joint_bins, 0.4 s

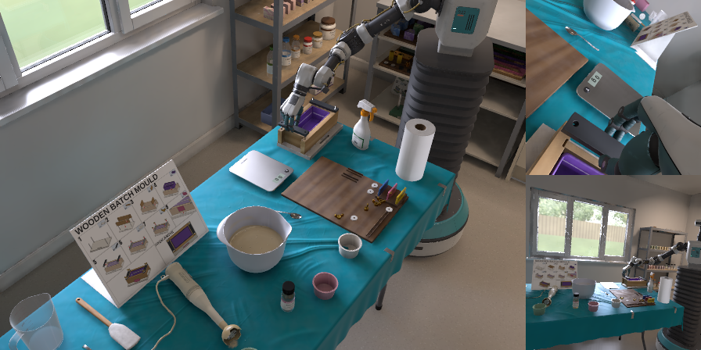R joints 8 51 78 42 -54 14, 457 -595 126, -1 0 -100, 94 -34 -1, 23, tips 15 27 124, 23 65 125, 6 66 125, -10 43 56, -22 42 51. Torso joints 407. Base. Camera 2171 -239 1434, -71 -20 -67, -27 96 0

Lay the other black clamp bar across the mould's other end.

140 123 113 134 121 114 24 128 128 128 128 128 128 128 128 128 128 128 128 128 128 128 128 128 128 128
